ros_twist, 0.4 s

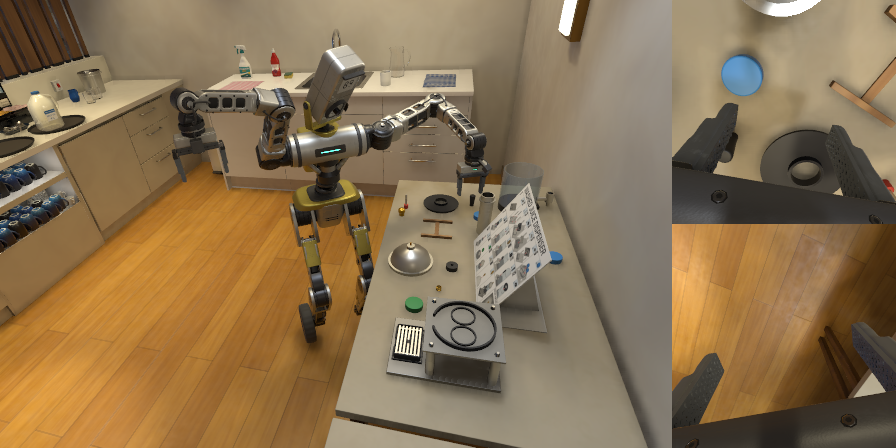R 345 -429 461, 0 0 -100, -10 100 0, 110. L 238 527 134, 2 -1 -100, -18 -98 1, 76. Base. Camera 1461 -297 941, -82 18 -55, 26 96 -8

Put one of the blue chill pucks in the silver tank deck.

right_twist: {linear: {x: 0.000, y: 0.000, z: 0.000}, angular: {x: 0.00, y: 0.00, z: 0.00}}
right_gripper: {position: 0.110}
left_twist: {linear: {x: 0.024, y: 0.115, z: -0.109}, angular: {x: 0.01, y: 0.06, z: 0.74}}
left_gripper: {position: 0.076}
cmd_vel: {linear: {x: 0.000, y: 0.000}, angular: {z: 0.000}}
